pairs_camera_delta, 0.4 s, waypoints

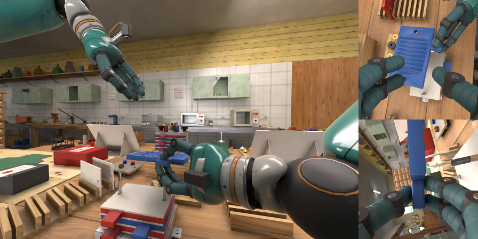R -33 97 270, -71 11 70, 0 99 -16, 5, tips 0 -12 144, 12 11 146, -12 10 146. L -115 -66 294, 54 83 13, -10 21 -97, 30, tips 0 24 145, 12 -23 147, -12 -23 147. Base. Head 1 1. Camera 293, 0 -100 -3

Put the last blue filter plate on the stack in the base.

R: position x=-41 y=+22 z=-28 rotation rx=+9.6 ry=-1.4 rz=+0.3 grip=-5 thumb thumb_x=+0 thumb_y=+32 thumb_z=-21 index index_x=+0 index_y=-28 index_z=-16 middle middle_x=+0 middle_y=-29 middle_z=-17 | L: position x=+0 y=-1 z=+0 rotation rx=-0.2 ry=-0.3 rz=-1.0 grip=+1 thumb thumb_x=+0 thumb_y=+0 thumb_z=+0 index index_x=+0 index_y=+0 index_z=+0 middle middle_x=+0 middle_y=+0 middle_z=+0 | base forward=+0 left=+0 turn_left=+0.0
